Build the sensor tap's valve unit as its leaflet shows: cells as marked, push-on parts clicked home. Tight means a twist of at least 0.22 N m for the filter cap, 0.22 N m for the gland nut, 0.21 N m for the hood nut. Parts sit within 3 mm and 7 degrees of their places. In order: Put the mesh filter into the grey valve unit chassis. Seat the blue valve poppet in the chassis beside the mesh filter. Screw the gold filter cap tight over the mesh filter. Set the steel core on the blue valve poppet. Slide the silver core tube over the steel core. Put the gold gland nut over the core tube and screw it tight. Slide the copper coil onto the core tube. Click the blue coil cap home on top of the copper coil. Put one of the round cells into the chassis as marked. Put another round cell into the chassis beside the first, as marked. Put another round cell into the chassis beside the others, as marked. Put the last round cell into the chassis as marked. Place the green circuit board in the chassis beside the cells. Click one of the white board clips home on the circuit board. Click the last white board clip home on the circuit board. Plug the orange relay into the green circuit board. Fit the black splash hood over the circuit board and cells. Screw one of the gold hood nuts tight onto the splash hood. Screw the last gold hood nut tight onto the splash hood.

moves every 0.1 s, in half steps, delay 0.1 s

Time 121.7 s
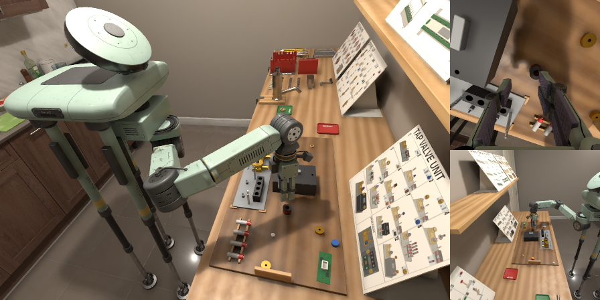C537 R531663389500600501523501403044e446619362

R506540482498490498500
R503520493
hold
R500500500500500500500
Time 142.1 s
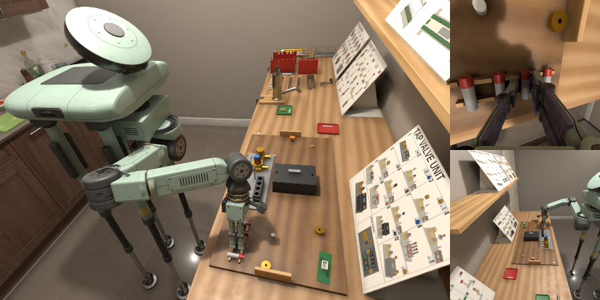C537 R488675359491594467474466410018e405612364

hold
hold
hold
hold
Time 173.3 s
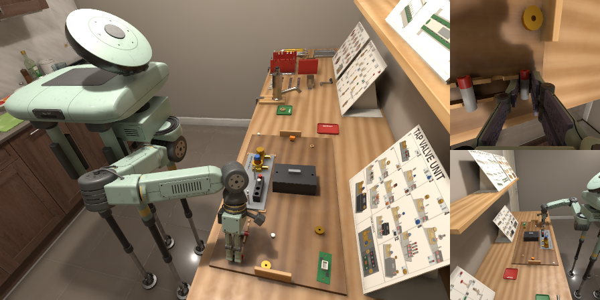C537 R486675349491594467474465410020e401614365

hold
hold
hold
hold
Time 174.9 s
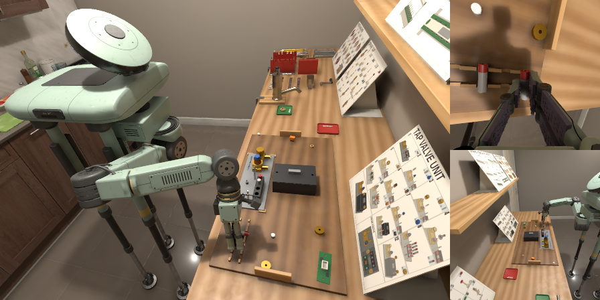C537 R488664355510594467501467406013e392615368

R516478544504434481500
R515484540509438484500
R515484540509440484500
R513484540511440485500
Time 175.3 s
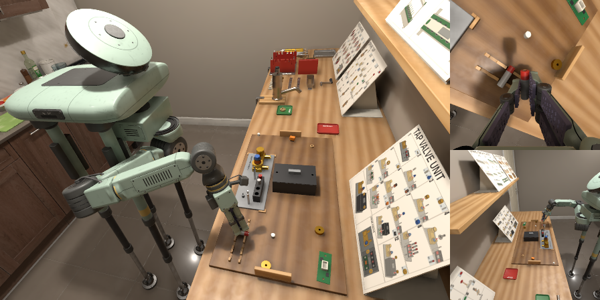C537 R491660364534592482540468414013e383627369

R513482542512440487500
R513482540513440487500
R513484540514440489500
R511484543514440491500
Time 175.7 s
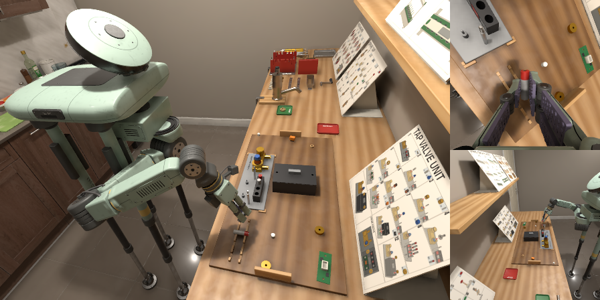C537 R493656373545589508570470436013e383639368

R511482543515440493500
R511482543517440494500
R513480550521432495500
R515474566528412498500
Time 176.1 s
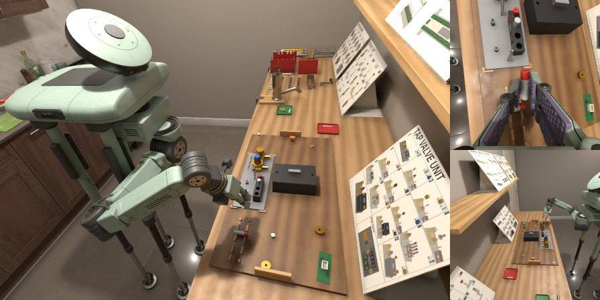C537 R496652383539584538591472469013e394646363

R519468588539400502500e630498466
R525466613552408511500e643492473
R528468627559442518500e622510486
R530480629564494521500e551550499
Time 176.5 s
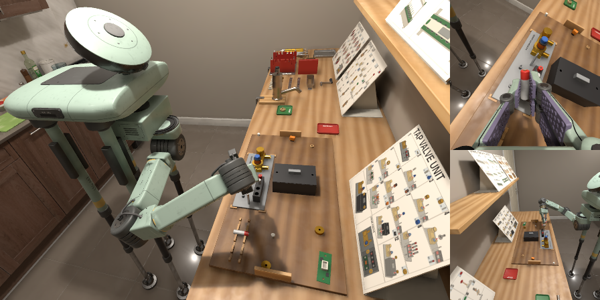C537 R501645405499563577596478519013e421648357

R530488618564540523500e470578511
R528494611563566519500e417598524
R529498604562576511500e390608540
R528498592558576504500
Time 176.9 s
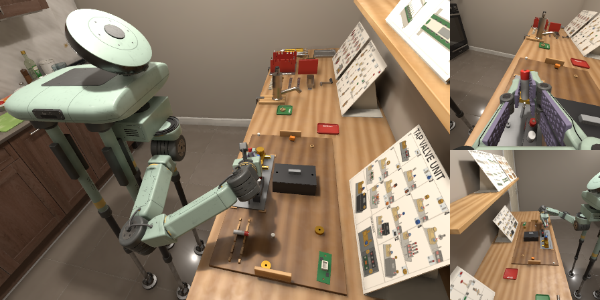C537 R507644429527525593596491475013e409666362

R522502573549564498500
R515518552534546495500
R508534529520528496500
R503542512
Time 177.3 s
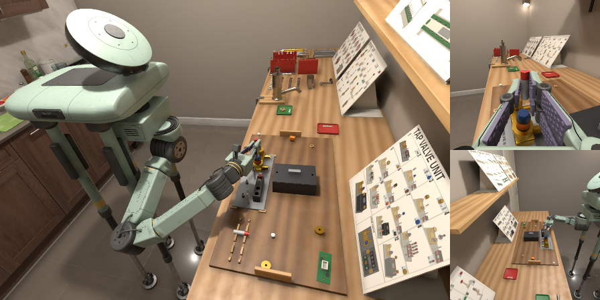C537 R511648440557501582582499443013e394681372

R498536502
R500520498
R500506500
hold
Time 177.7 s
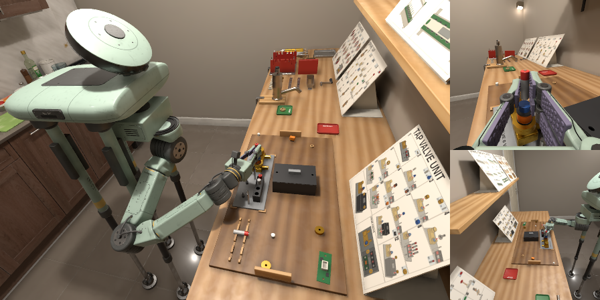C537 R511652441558500581581500442013e392684375

hold
R500506500
R500512500
R500514498
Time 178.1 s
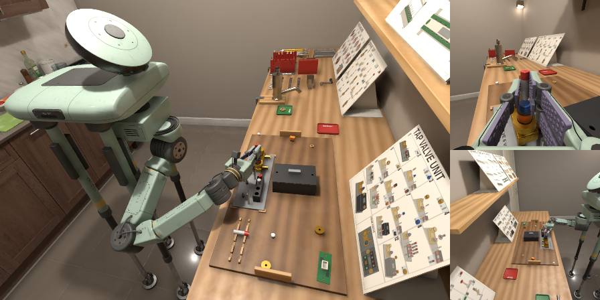C537 R511654441558500581581500442013e392685375

R500510498
hold
R500500500500500500517
R500500500
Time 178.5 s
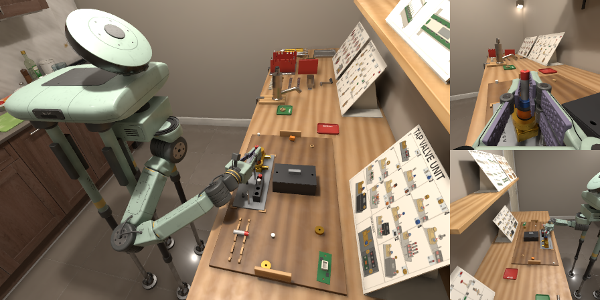C537 R511655441558500581581500442013e391686376

hold
hold
hold
hold
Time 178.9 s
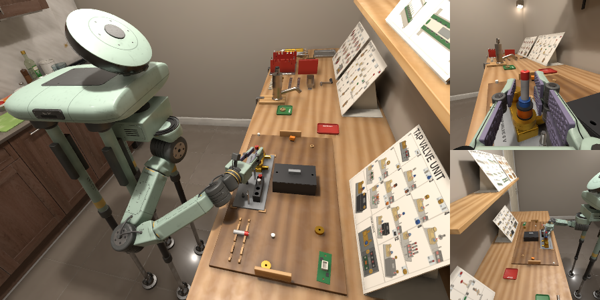C537 R511655441558500581581500442030e391686376

R500498500498500502500
R500492500490500508500
R500486502479498515500
R501486504462494525500
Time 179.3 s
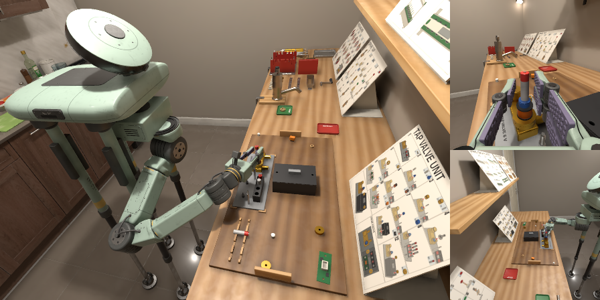C537 R511653441558510581582500442030e392676371

R503488505452492533500
R504490507443494539500e564310447
R504492507439496540500e580320470
R506494507439502540500e592338490
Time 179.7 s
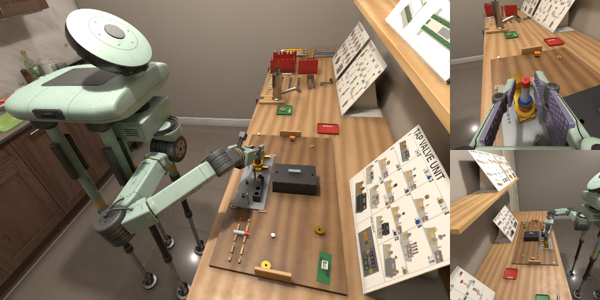C537 R511651442545554571584500446030e404639360

R505494505436508543500e601330511
R505494503436514545500e607334532
R503492503440518544500e624370543
R503492503442518545500e643410547
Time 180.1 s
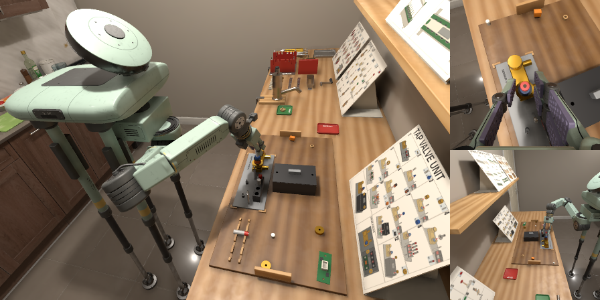C537 R512650443526590534579500439030e427606365

R503492503446518544500e648438552
R502494502459514536500e618466546
R500494502471510525500e587486534
R500498500485506514500
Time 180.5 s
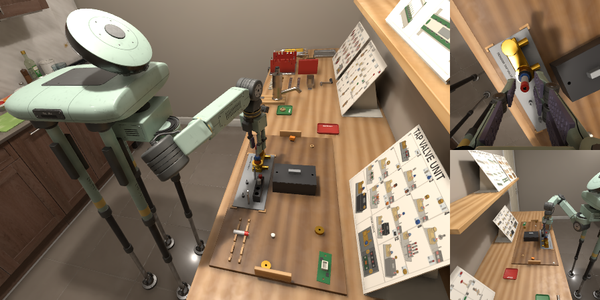C537 R513648443503600503572500430030e452598374

hold
hold
R498500500500500500479
hold
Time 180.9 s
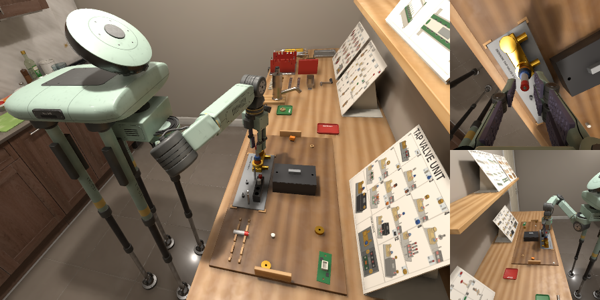C537 R513648443500600500571499430028e455597375

R500500500
hold
hold
hold
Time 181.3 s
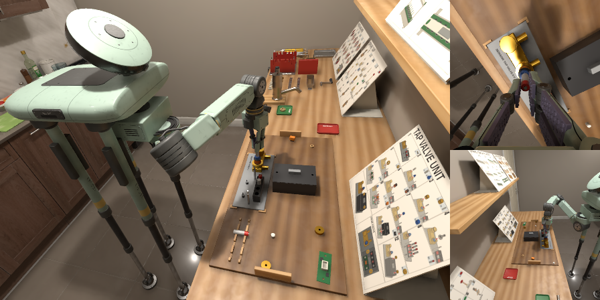C537 R513648443500600500571499430012e455597375

hold
hold
R499488484e503524487
R496476462e499542476
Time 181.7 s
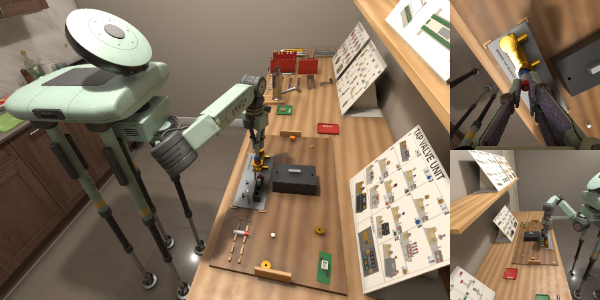C537 R512647442501600500571499430012e455599374

R494478424e470546466
R489488392500500502500e437534463
R487496376e417524467
R487508376
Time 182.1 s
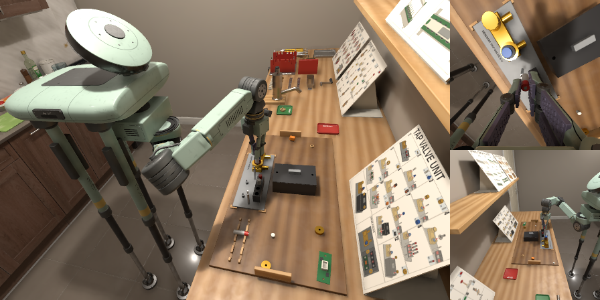C537 R510644422500600501571501430012e443607366

R490532406
R496554446
R499558478
R498546492
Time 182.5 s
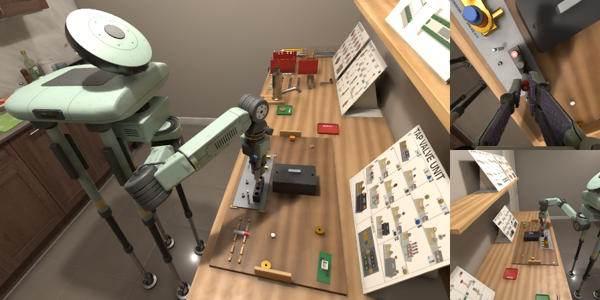C537 R509653408500600501571501430012e435615362

R498524498
R500508500
hold
hold
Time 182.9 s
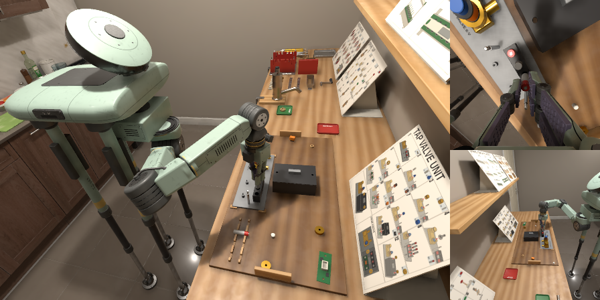C537 R509656408500600500571500430012e434616361

R500502502
R500508502
R500512500
R500512500
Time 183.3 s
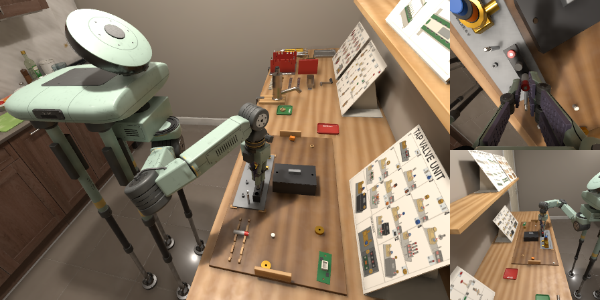C537 R509657408500600500571500430012e435617361

R500512500
R502512500
R500512500
R500510500
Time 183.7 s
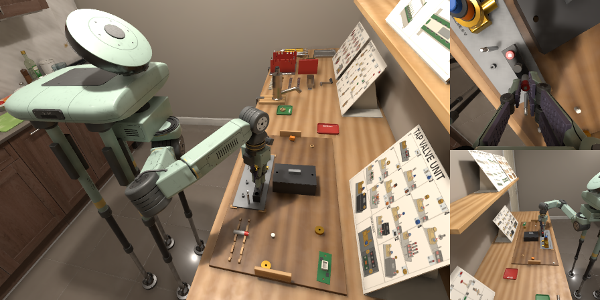C537 R509660408500600500571500430012e435618361

R500510500
R500512500
R500512500
R500512500
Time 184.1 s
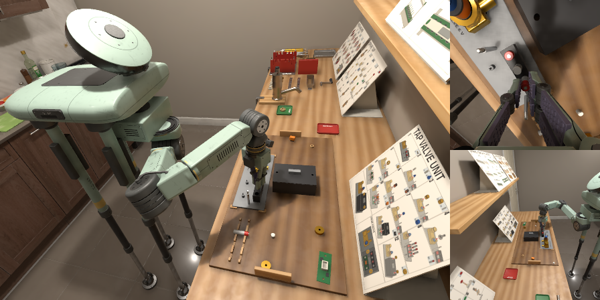C537 R509662408500600500571500430012e434619361

R500512500
R500512500
R500510500
R500510500
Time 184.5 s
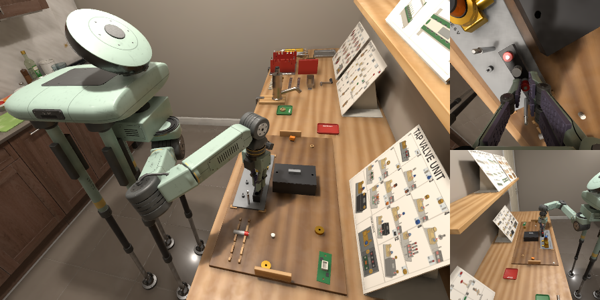C537 R509665408500600500571500430012e434620360

R500508500
hold
R500504500
hold
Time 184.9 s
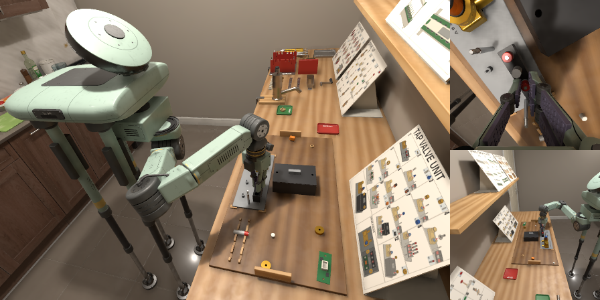C537 R509665408500600500571500430012e434621360

hold
R500500500
hold
hold
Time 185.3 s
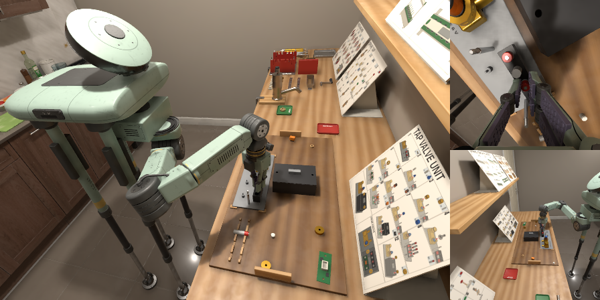C537 R509665408500600500571500430012e434621360

hold
R500500500500500500508
hold
hold
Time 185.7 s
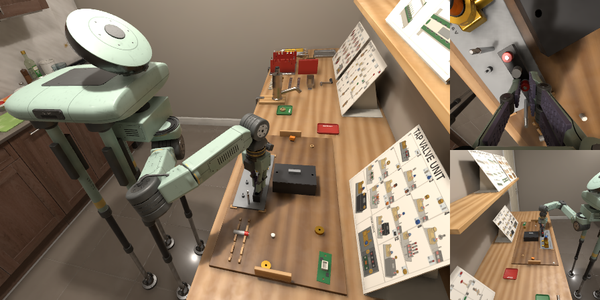C537 R509665408500600500571500430018e434621360

hold
R500492500
R500472500
R499450494500494500500
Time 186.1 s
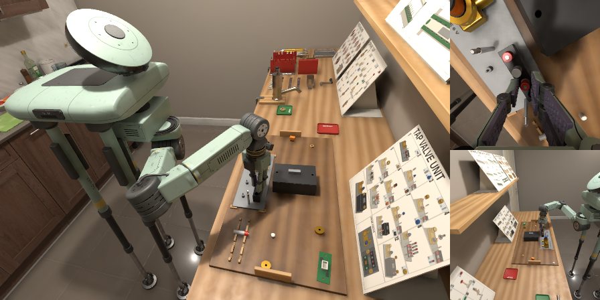C537 R509663408500600500571500430020e434619360

R492436483497476497500e481466508
R485440467494452493500e459468507
R475458444494426489500e443512494
R470480427495404485500e435566482
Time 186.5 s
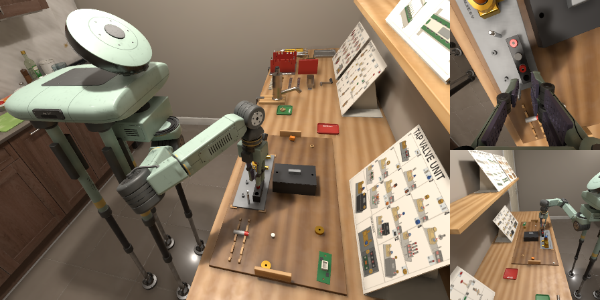C537 R506651401505600498590494457020e427616361

R468504421496394482500e434600480
R468520421498392482500e440612487
R466526421502390483500
R467528423505394485500
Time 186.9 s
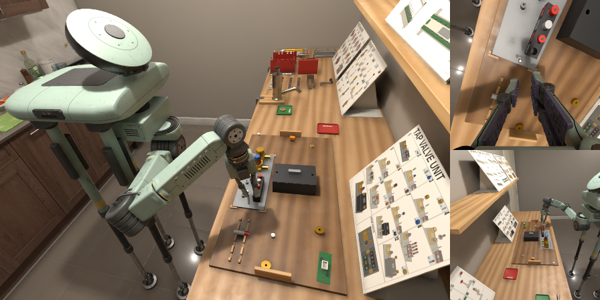C537 R499654385518598507593481530020e414639358

R468532427507396486500e462582506
R469538433508402488500e461538509
R473548440510412492500e461500509
R476556448509424494500e460474507
